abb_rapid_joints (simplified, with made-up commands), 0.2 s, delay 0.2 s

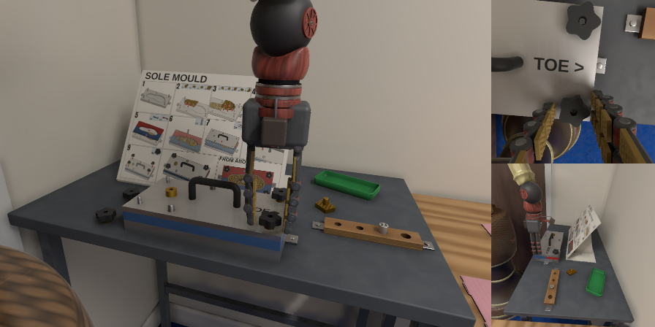R joints 27 7 40 104 0 28 149, 439 -208 78, 0 0 -100, 6 -100 0, 44. Torso joints 246. Camera 17 -252 320, 92 19 -35, 21 -98 3
MoveAbsJ [27.2,7.2,40.0,104.3,0.2,28.0,149.2], v10, fine, tool0;
g_MoveTo 44.1;
Set_torso [246.0];

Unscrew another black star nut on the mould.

MoveAbsJ [27.1,7.2,40.0,104.3,0.2,28.0,155.0], v10, fine, tool0;
g_MoveTo 23.2;
